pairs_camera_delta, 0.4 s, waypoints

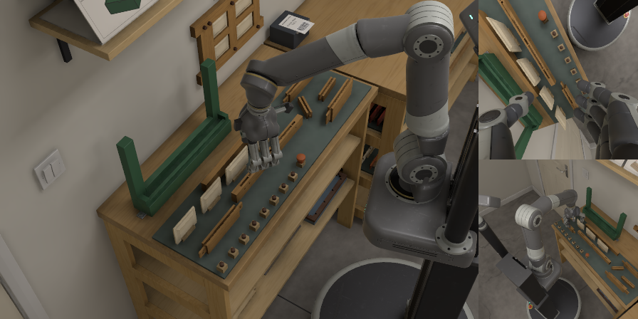R 42 -21 1703, -4 62 78, 40 73 -55, 77, tips 0 -58 176, 30 42 178, 0 42 178, -30 42 178. Base. Camera 1505, -5 -66 -75

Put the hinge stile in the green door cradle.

position x=+21 y=-22 z=+96 rotation rx=+2.6 ry=-10.8 rz=-10.6 grip=-33 thumb thumb_x=+0 thumb_y=+18 thumb_z=+0 index index_x=+0 index_y=-16 index_z=+0 middle middle_x=+0 middle_y=-16 middle_z=+0 ring ring_x=+0 ring_y=-16 ring_z=+0 | base forward=+0 left=+0 turn_left=+0.0
